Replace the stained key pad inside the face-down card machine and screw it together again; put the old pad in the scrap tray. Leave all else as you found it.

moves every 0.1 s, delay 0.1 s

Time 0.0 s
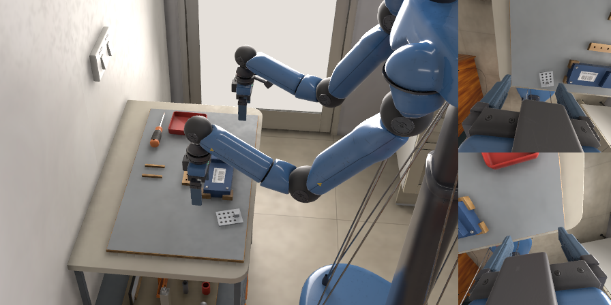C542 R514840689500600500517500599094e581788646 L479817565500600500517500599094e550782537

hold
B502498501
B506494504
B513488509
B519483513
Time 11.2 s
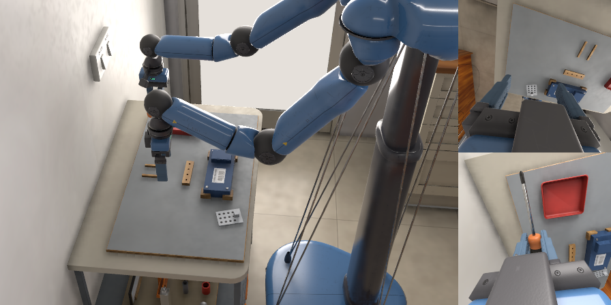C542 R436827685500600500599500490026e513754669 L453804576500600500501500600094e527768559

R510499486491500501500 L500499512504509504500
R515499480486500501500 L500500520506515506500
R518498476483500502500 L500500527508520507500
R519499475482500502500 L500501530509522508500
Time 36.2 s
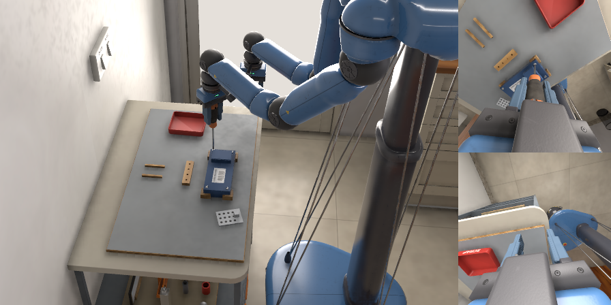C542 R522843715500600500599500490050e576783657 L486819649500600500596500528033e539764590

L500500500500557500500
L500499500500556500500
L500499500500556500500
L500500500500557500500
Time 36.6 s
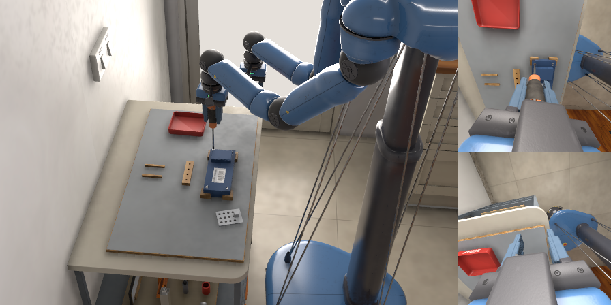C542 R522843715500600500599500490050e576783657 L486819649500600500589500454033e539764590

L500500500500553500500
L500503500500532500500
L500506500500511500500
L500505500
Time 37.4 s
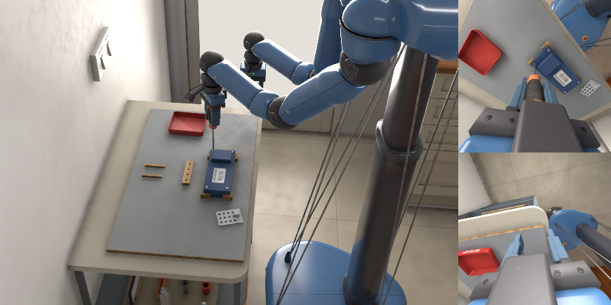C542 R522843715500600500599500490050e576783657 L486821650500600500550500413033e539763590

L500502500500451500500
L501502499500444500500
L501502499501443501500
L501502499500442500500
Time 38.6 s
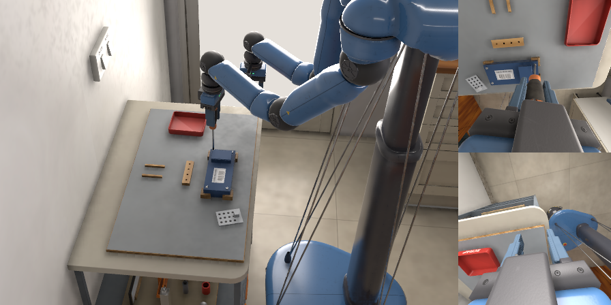C542 R522843715500600500599500490050e576783657 L487820649500600500514500599033e540764590

L500502500500442500500
L500502500500442500500
L500502500500443500500
L500502500500443500500
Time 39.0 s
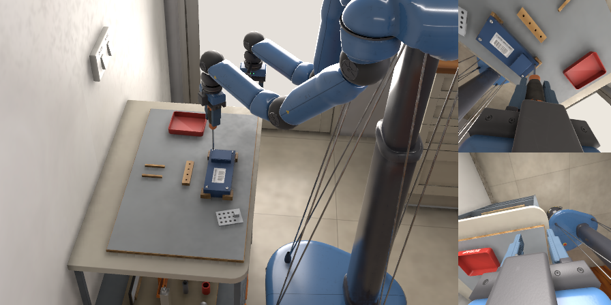C542 R522843715500600500599500490050e576783657 L486820650500600500426500567033e539764590

L500502500500442500500
L501502500500442500500
L501502499500442501500
L500502499500442500500
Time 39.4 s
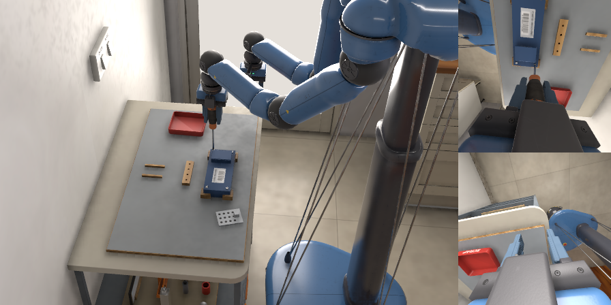C542 R522843715500600500599500490050e576783657 L486820650500600500401500486033e539764590

L500502500501446500500
L500498500500467500500
L501495500500492500500
L500495500500521500500
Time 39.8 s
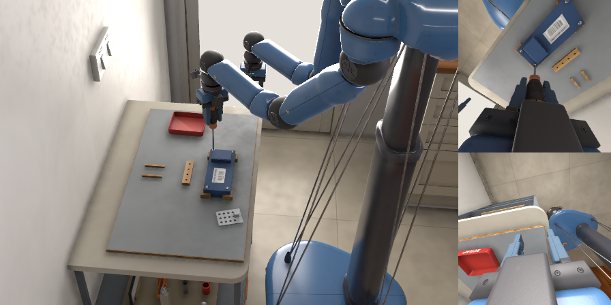C542 R522843715500600500599500490050e576783657 L486819650500600500413500451033e539764590

L501498500500545500500
L501499500500555500500
L501500499500556500500
L500500499500556500500
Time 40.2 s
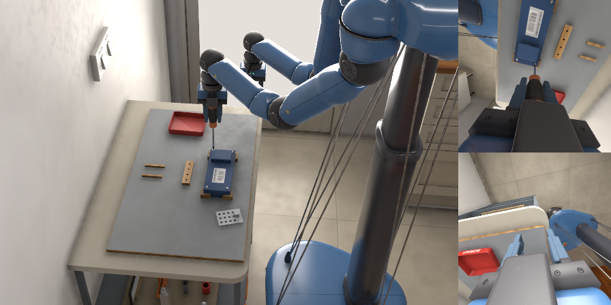C542 R522843715500600500599500490050e576783657 L487819650500600500403500525033e540764590

L500499500500556500500
L500499500500557500500
L500499500500557500500
L500500499500556500500
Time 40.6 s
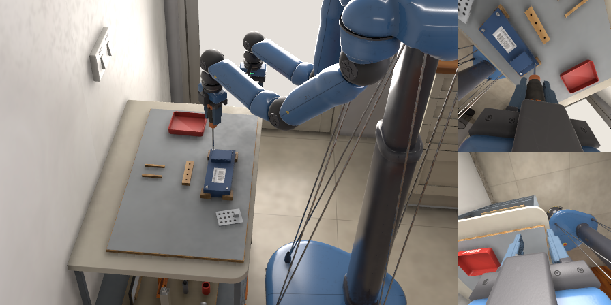C542 R522843715500600500599500490050e576783657 L486819650500600500457500590033e540764590

L500499500500556500500
L500499500500557500500
L500499500499557500500
L500500499499556500500
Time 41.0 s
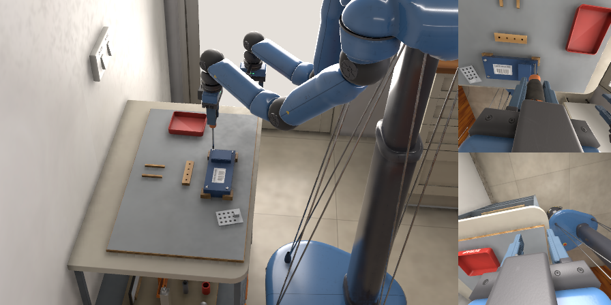C542 R522843715500600500599500490050e576783657 L486819649500600500550500586033e539764590

L500500500500556500500
L500500500500557500500
L500499499500557500500
L500499499500557500500
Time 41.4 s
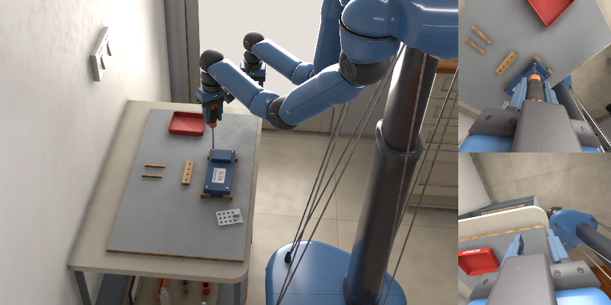C542 R522843715500600500599500490050e576783657 L486819649500600500599500517033e539764590

L500500500500556500500
L500500500500556500500
L500499500500557500500
L500499500500557500500
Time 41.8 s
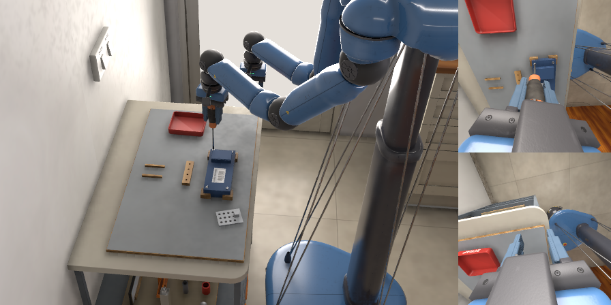C542 R522843715500600500599500490050e576783657 L486819649500600500577500436033e539764590

L500500501500553500500
L500503500500532500500
L500506500500511500500
L501505500
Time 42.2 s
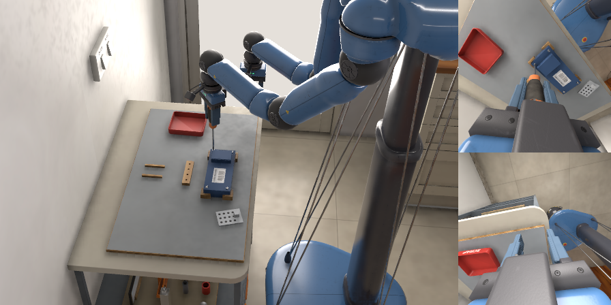C542 R522843715500600500599500490050e576783657 L486820650500600500546500411033e539764590

hold
hold
hold
L500502499500475500500
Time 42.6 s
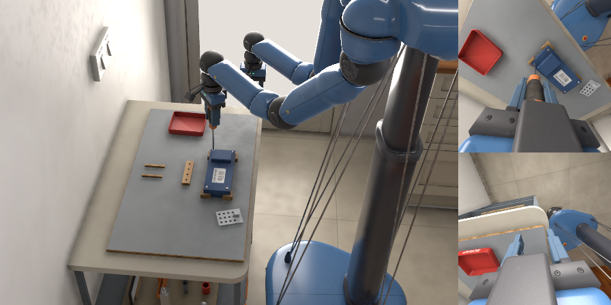C542 R522843715500600500599500490050e576783657 L486820650500600500550500413033e539764590

L500502499500451500500
L500502499500443500500
L501502499500443500500
L501502500500442500500
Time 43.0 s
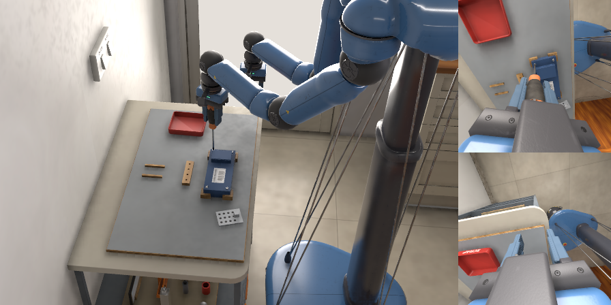C542 R522843715500600500599500490050e576783657 L486820649500600500595500470033e539764590

L501502500500442500500
L500502500500442500500
L500502499500443500500
L501502499501443500500
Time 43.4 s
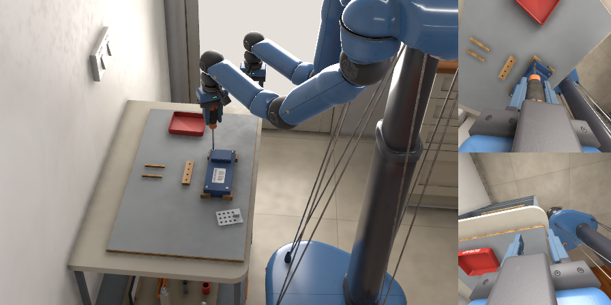C542 R522843715500600500599500490050e576783657 L486820649500600500585500553033e539763590

L501502499500442500500
L501502500500442500500
L501502500500442500500
L500502500500442500500
